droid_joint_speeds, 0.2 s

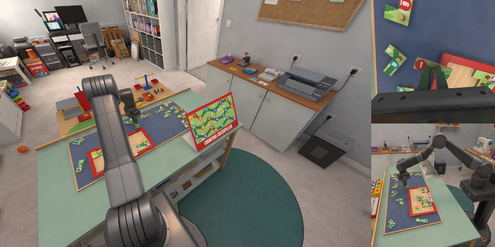R joints 14 69 48 0 63 57, 710 -225 842, 1 0 -100, -95 -33 0, 11. Torso joints 492. Base. Head -38 44. Camera -101 -52 1538, 57 -44 -69, -61 -79 0

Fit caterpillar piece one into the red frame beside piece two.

[-0.40, -0.25, 0.57, 0.01, -0.29, -1.46, 1.00, 0.000, 0.000, 0.000, 0.00, 0.00, 0.00]
